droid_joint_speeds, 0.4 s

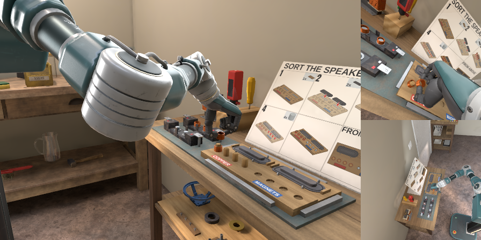R joints 32 62 -48 118 35 -66 52, 508 -227 69, 1 0 -100, 100 0 1, 10, tips 17 29 107, 18 63 109, 7 45 65, -10 42 58, -21 41 52. Torso joints 727. Base. Camera 58 -802 334, 46 84 -28, 88 -48 0

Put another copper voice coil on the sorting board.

[-0.10, 0.10, 0.02, -0.11, 0.03, 0.22, -0.06, 1.00, 0.001, 0.002, -0.002, 0.000, 0.000, 0.000, 0.000, 0.000, 0.000, 0.000, 0.000, 0.000, 0.000, 0.000, 0.000, 0.000, 0.000, 0.000, 0.000]
